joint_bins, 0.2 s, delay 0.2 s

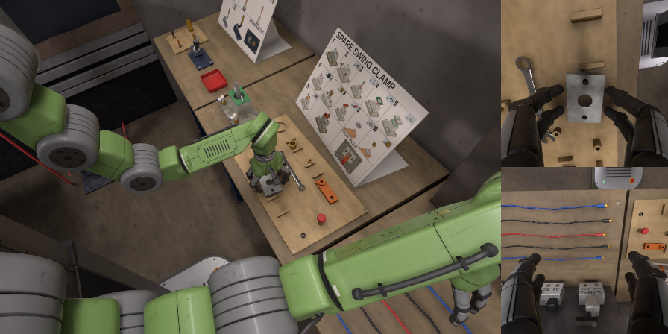R joints 14 10 71 34 117 151 13, 561 -320 269, 0 0 -100, 0 100 0, 126, tips 18 -74 147, 18 74 147, -18 74 147, -18 -74 147. L joints -12 5 9 84 139 121 141, 472 115 20, 0 0 -100, -99 16 0, 63, tips 18 40 147, 18 -40 147, -18 -40 147, -18 40 147. Torso joints 813. Base. Camera 299 -316 817, 15 53 -83, 88 -46 -14

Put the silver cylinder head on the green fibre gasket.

128 129 127 128 128 128 128 255 128 128 128 128 128 128 128 128 128 128 128 128 128 128 128 127 128 127 128 129 128 128 128 128 128 128 128 128 128 128 128 128 128 128 128 128
